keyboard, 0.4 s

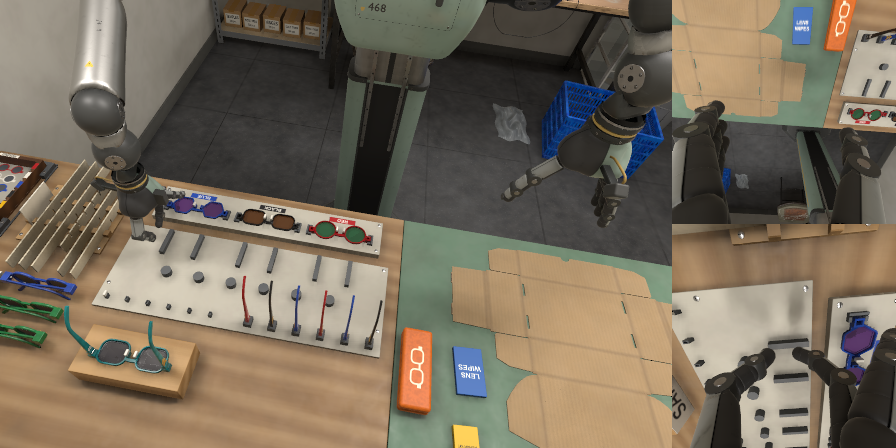R -340 754 551, 1 100 1, 17 -1 99, 19, tips 0 -19 145, 23 103 129, 0 17 147, -23 100 131. L 398 488 448, 0 100 0, -99 0 16, 126, tips 0 76 145, 23 -74 147, 0 -74 147, -23 -74 147. Base. Camera 815, 6 79 61, 100 -8 0

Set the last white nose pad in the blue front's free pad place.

R> a43 f11 s79 i1
